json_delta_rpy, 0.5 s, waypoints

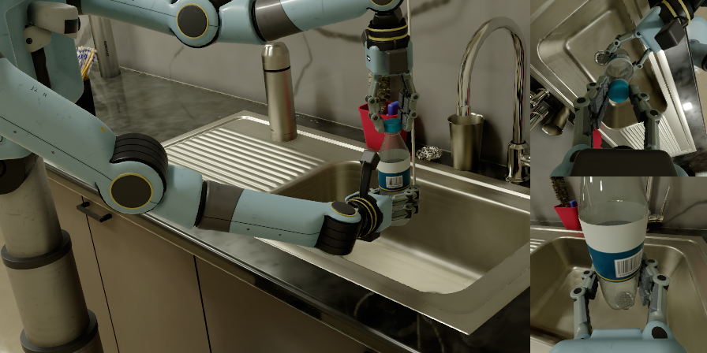R 650 70 101, 50 84 -20, 86 -51 0, 49. L 643 59 240, 0 0 -100, -98 -22 0, 29. Camera 542 -1125 698, -10 91 -41, 99 5 -11

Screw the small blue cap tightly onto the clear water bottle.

{"right": {"position": {"x": 0.1, "y": 0.1, "z": 0.1}, "rotation": {"roll": 0.0, "pitch": 0.0, "yaw": 0.1}, "grip": 0.43}, "left": {"position": {"x": 0.3, "y": -0.3, "z": -0.5}, "rotation": {"roll": 0.0, "pitch": 0.1, "yaw": -53.1}, "grip": 0.17}}
